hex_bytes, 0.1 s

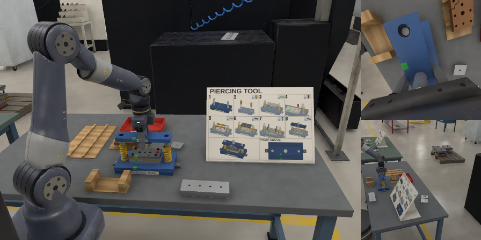R -161 533 941, 0 100 0, 12 0 99, 54. Base. Camera 650, -2 43 90, 100 4 0

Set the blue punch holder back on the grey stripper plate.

80080080080080080099B800800800
